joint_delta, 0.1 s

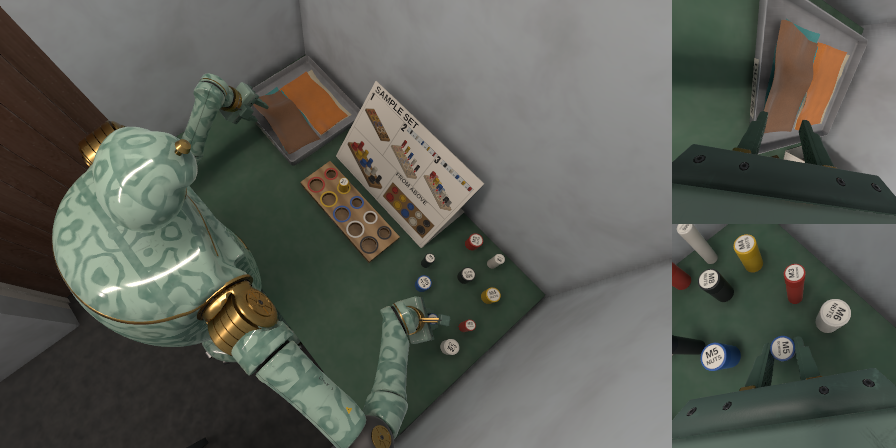R joints 36 85 -66 115 44 -62 -75, 415 -496 61, 49 -30 -82, -50 -86 2, 29. L joints 13 11 11 130 68 -135 136, 445 313 140, 52 -3 -85, 85 -8 52, 45. Torso joints 345. Base. Camera 149 -416 1164, 21 26 -94, 76 -66 -1

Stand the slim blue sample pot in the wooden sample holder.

R508515509516523490492496 B500500500
